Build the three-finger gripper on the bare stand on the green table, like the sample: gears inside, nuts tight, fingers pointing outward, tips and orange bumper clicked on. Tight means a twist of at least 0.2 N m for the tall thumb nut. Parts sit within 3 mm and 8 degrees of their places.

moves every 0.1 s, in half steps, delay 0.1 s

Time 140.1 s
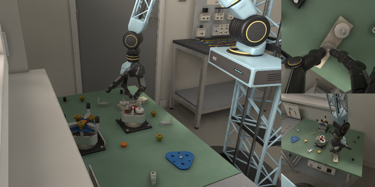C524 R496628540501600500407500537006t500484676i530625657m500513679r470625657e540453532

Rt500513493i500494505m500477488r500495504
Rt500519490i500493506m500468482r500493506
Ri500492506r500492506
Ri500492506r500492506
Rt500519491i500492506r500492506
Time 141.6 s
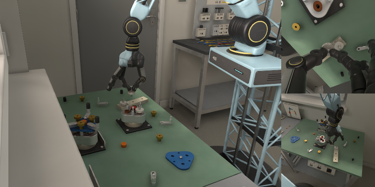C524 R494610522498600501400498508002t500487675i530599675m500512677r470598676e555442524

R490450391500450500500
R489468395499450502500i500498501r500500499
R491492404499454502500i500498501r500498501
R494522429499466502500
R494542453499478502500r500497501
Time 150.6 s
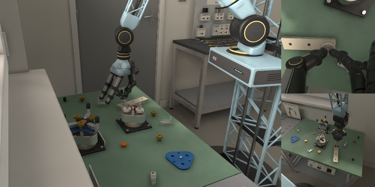C524 R485621529500600500423500437001t500487675i530607671m500512677r470604673e541452538

R528442435497450501500
R533446419497438501500
R537452414497434501500
R536462416496436499500
R532476425496442499500
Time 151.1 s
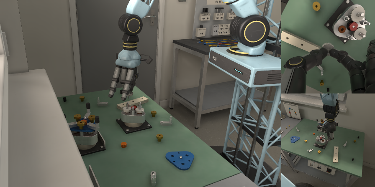C524 R493607511499600498462498407001t500487675i530604673m500512677r470604673e553443537

R525494443497454498500
R518510457498466499500
R509522475498480499500
R505524489
R502516497
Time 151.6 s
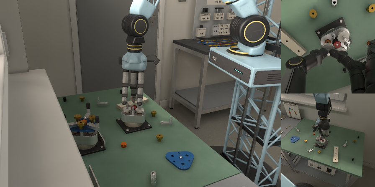C524 R498608499500600496494497400001t500487675i530603673m500512677r470604673e553442536

R500506500
hold
hold
hold
hold
R502502501
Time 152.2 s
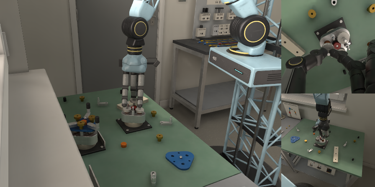C524 R498609499500600496494496400001t500487675i530603673m500512677r470604673e551444536

R502506501498502499500
R502508501
R500510500
R500512500
R500512500
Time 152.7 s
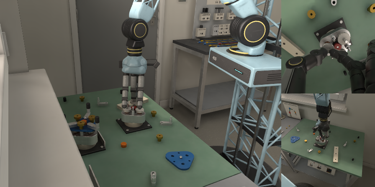C524 R498611499501600495493495400001t500487675i530603673m500512677r470604673e550444536

R500510500
R500510500
R500512500
R500512500
R500512500
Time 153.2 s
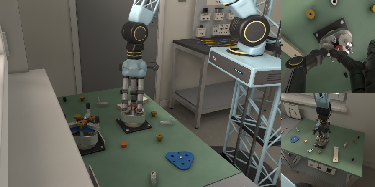C524 R498614499501600495493495400001t500487675i530603673m500512677r470604673e548446535

hold
hold
R500500500
hold
hold
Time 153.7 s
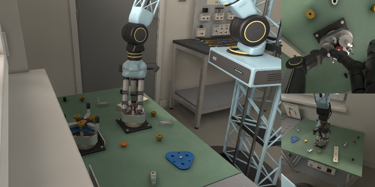C524 R498615499501600495493495400001t500487675i530603673m500512677r470604673e547447535

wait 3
Rt500510496i500503498m500482492r500502499
Rt500501500i500501500m500498500r500501500
Rt500499500m500501500
Rr500499500
Rt500499499i500500501m500500499
Ri500498501m500500499
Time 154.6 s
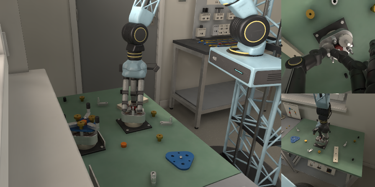C524 R498615499501600495493495400005t500485676i530603673m500514678r470603673e547447535

Rt500495500i500502499m500504500r500506496
Rt500495500i500503498r500508495
Ri500503498
Ri500509494r500515490
Ri500512492r500512492
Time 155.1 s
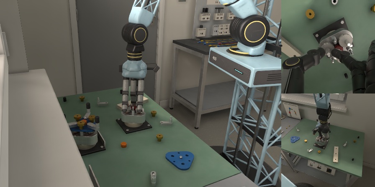C524 R498615499501600495493495400014t500481675i530604673m500518678r470601675e547447535

Rt500499501i500518487r500517488
Ri500512491r500511492
Ri500507494
Ri500505496r500505496
R500496500i500504496r500505495
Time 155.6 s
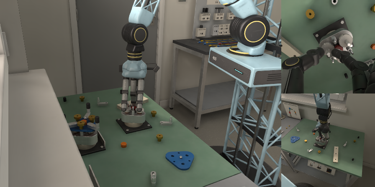C524 R498615499501600495493495400016t500479676i530621661m500518678r470618663e547447535

R500490500r500505495
R500478500r500505496
R500470500r500503497
R500466500
R500474500r500505496
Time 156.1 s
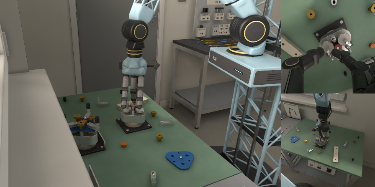C524 R498611499501600495493495400016t500479676i530624657m500518678r470620661e550445536

R500486500r500503497
hold
Rr500505496
Rr500503497
Rt500497501i500499501m500503501r500508493
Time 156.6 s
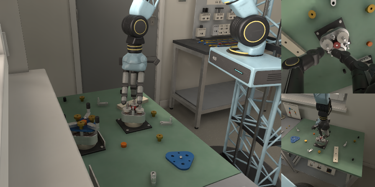C524 R498608499501600495493495400016t500479676i530624657m500518678r470618663e552443537

Rt500482506i500492507m500519506r500499501
Rt500456507i500480514m500544506r500492506
Rt500437500i500472518m500549503r500479513
Rt500444495i500474515m500546497r500473515
Rt500463492m500532494
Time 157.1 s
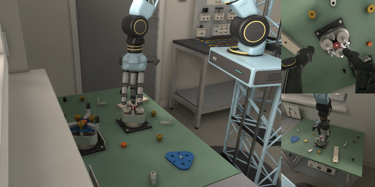C524 R498608499501600495493495400089t500444684i530607670m500555685r470611668e552443537

Rt500483494m500522494
Ri500497501
hold
R502500497500502500500t500501499i500496500m500498499r500496500
R508502488500504500500t500505500i500493500m500493500r500493500
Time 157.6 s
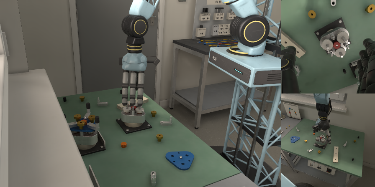C524 R498608499501600495493495400152t500409676i530590678m500590678r470591678e552443537

R515504477500508500500t500509500i500491500m500490500r500490500
R523504465502514501500t500510500i500490500m500490500r500490500
R531506453502518501500t500510500i500490500m500490500r500490500
R538508441502522501500t500508500i500490500m500490500r500490500
R542512435501524498500t500507500i500490500m500489500r500490500
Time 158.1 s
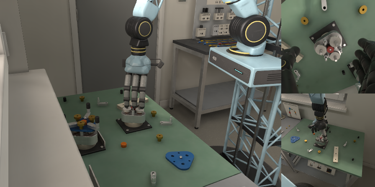C524 R503609492500600496483496402133t500420677i530577679m500576678r470577678e554442530

R545516431501524498500t500506500i500490500m500489500r500489500
R544520433503524499500t500506499i500490499m500489500r500489500
R544522433502524501500t500507499i500490500m500489500r500489500
R542522432500524500500t500508499i500489500m500488500r500489500
R544522433500526500500t500509500i500489500m500489500r500489500
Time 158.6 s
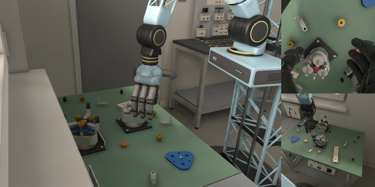C524 R514613474500600497462498408107t500430676i530561678m500560678r470561678e557443513

R542522432500524500500t500510500i500490500m500495500r500495500
R545522431502524501500t500510500i500496500m500496500r500495500
R544522433503524499500t500510500i500497500
R545520431501524498500t500499500i500499500m500499500r500499500
R542522432500524500500t500503500i500496500m500496500r500497500
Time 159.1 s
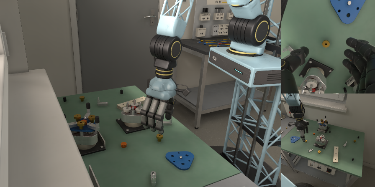C524 R525619457499600499442499419084t500442676i530550678m500550678r470550678e562447495

R541522434500526500500t500501500i500499500m500499500r500499500
R544522433500524500500t500504500
R541522436500524500500t500504500
R535522442500520500500t500505500
R529524455500516500500i500498500m500498500r500498500
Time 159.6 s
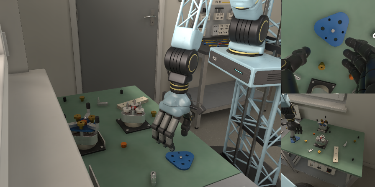C524 R536625440500600500425499434079t500445676i530548678m500548678r470549678e568452479

R521526468500512500500t500511499i500494499m500494499r500493499
R512520482500506500500t500502500i500501500m500501500r500500499
R505516492i500502500r500502500
R501506498500502500500t500497500
hold
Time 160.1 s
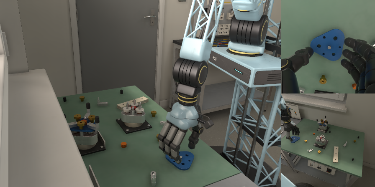C524 R541631432500600500419500441072t500452676i530547678m500547678r470547678e571456470

hold
Rt500499500
R500502500
R502506501
R502510501498502499500
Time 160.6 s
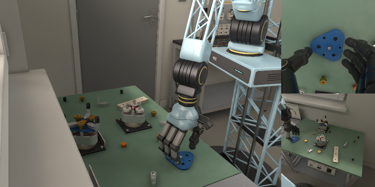C524 R541631432500600500419500442076t500450676i530548678m500549678r470548678e571457469

R502512501
R500512500
R501512498
R500512500
R500512500
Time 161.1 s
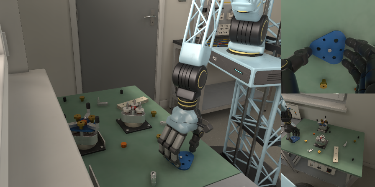C524 R541634432500600500418500443076t500450676i530548678m500549678r470548678e569459468

R500510500
R502508501
R500500500
Ri500501500
R500500500
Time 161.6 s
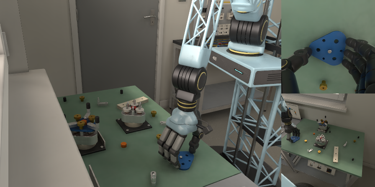C524 R541635432500600500418500443076t500449676i530548678m500549678r470549678e568460468

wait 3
R502500501i500490500m500512500r500490500
Rt500516500i500491501r500491501
Ri500491500r500491500
Ri500491500r500491500
Ri500490500r500490500
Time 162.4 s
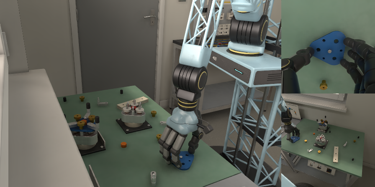C524 R541635432500600500418500443082t500455677i530544679m500560678r470544679e569459468

Ri500489499r500489499
Rr500490499
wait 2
R497488505
R492470512500496500500
R479454529500488500500
R465448551500480500500
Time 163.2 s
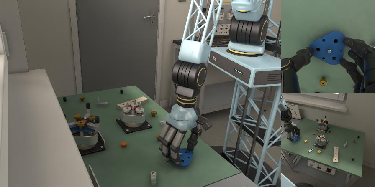C524 R540631433500600500419500441083t500454677i530543679m500560678r470543679e570457470

R448448569500472500500
R443450580501468498500
R440450585501466498500
R437450586500464500500
R440450585500464500500
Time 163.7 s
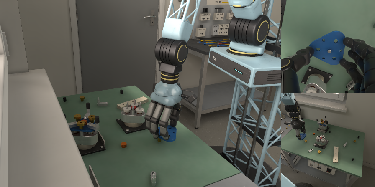C524 R526618452500600500438500421083t500454677i530543679m500560678r470543679e564448490

R440450585501466498500
R438450584501466498500
R437452586500466500500
R438464588500466500500
R438476588500464500500
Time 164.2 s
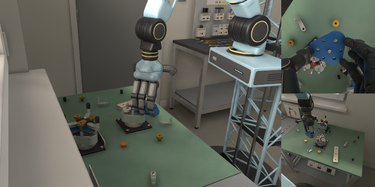C524 R511605474500600499466499406083t500454677i530543679m500560678r470543679e561441513

R440490581501466498500
R450500570500472500500
R467512548500482500500
R481520526500490500500
R492516509502494501500
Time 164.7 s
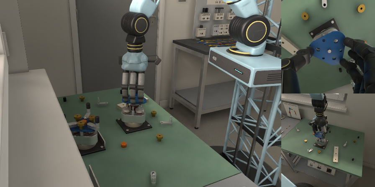C524 R498605492501600499490499400083t500454677i530543679m500560678r470543679e555442529

R498506503502498501500
hold
R500498500
hold
R502502501
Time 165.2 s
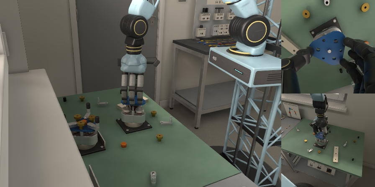C524 R497607492501600500492500400083t500454677i530543679m500560678r470543679e553443528

R504504501
R504508501499500502500
R502510501
R500510500
R500510500
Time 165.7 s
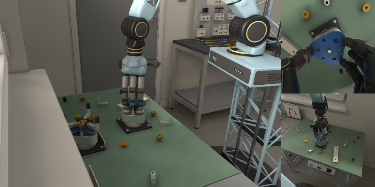C524 R498609492500600499492499400083t500454677i530543679m500560678r470543679e552443528

R500510500
R502512501
R502512501
R500512500
R500510500
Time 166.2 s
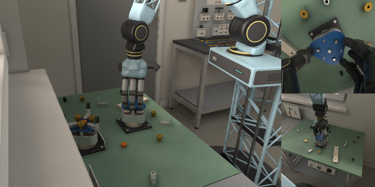C524 R498612492500600499492499400083t500454677i530543679m500560678r470543679e550445527

R500510500
R502510501
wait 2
R500504500t500511499i500494499r500494499
Rt500503502i500504502m500505501r500505502
Rt500484505i500532501m500514502r500533501
